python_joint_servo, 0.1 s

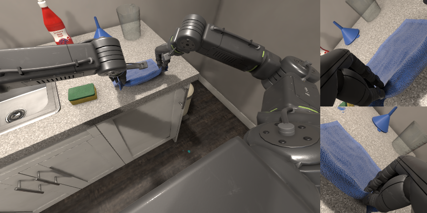R joints 51 67 -43 121 58 -74 39, 509 -273 986, 6 1 -100, 99 14 6, 0, tips 12 31 105, 18 44 106, 4 43 106, -11 38 102, -23 40 91. L joints 103 5 -103 96 60 -70 87, 515 -114 987, 7 -2 -100, -97 23 -7, 0, tips 13 -31 105, 18 -43 106, 3 -41 105, -11 -38 102, -23 -40 92. Torso joints 691. Camera 117 -39 1352, 51 -29 -81, -50 -87 0
right.servo_j([0.888, 1.173, -0.747, 2.117, 1.009, -1.291, 0.679])
right.gripper.move(0.000)
right.move_thumb(0.012, 0.031, 0.105)
right.move_index(0.018, 0.044, 0.106)
right.move_middle(0.004, 0.043, 0.106)
right.move_ring(-0.011, 0.038, 0.102)
right.move_little(-0.023, 0.040, 0.091)
left.servo_j([1.800, 0.092, -1.792, 1.678, 1.045, -1.230, 1.514])
left.gripper.move(0.000)
left.move_thumb(0.013, -0.031, 0.105)
left.move_index(0.018, -0.043, 0.106)
left.move_middle(0.003, -0.041, 0.105)
left.move_ring(-0.011, -0.038, 0.102)
left.move_little(-0.023, -0.040, 0.092)
torso.move(0.691)

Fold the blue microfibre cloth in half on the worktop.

right.servo_j([1.067, 1.066, -0.856, 1.932, 1.047, -1.303, 0.588])
right.move_thumb(0.019, 0.070, 0.081)
right.move_index(0.015, 0.022, 0.094)
right.move_middle(0.005, 0.032, 0.099)
right.move_little(-0.023, 0.041, 0.092)
left.servo_j([1.805, 0.083, -1.772, 1.526, 1.108, -1.185, 1.373])
left.move_thumb(0.019, -0.069, 0.081)
left.move_index(0.015, -0.019, 0.092)
left.move_middle(0.004, -0.031, 0.099)
